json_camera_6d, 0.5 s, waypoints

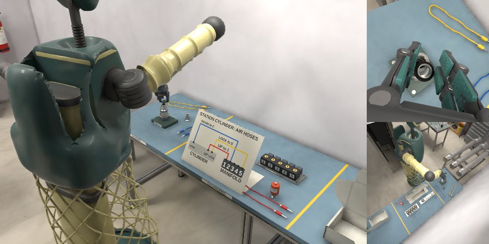R -124 -156 2075, 9 34 94, 100 0 -10, 35. Base. Camera 1099, -3 -86 -50
{"arm": {"position": [-0.124, -0.156, 2.075], "rotation": [0.035, -0.942, 0.333, 0.995, 0.002, -0.099], "gripper": 0.035}, "base": [0.000, 0.000, 0.000]}

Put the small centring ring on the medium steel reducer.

{"arm": {"position": [-0.133, -0.150, 2.085], "rotation": [0.022, -0.943, 0.333, 0.996, -0.007, -0.086], "gripper": 0.029}, "base": [0.000, 0.000, 0.000]}
